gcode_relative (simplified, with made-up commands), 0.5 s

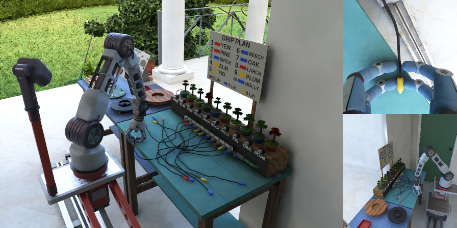R 475 -334 0, 11 16 -98, 54 82 20, 8, tips 18 -13 130, 18 12 131, -18 13 131, -18 -12 130. Base. Camera -831 299 915, 73 -50 -46, -56 -83 0

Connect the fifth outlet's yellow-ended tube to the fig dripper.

G91 G1 X0.0 Y0.0 Z0.0 A0.0 B0.0 C0.0 S0.0
M100 (thumb) 0.0 5.3 0.0
M100 (index) 0.0 -6.9 0.2
M100 (middle) 0.0 3.1 -0.6
M100 (ring) 0.0 -3.7 -0.7
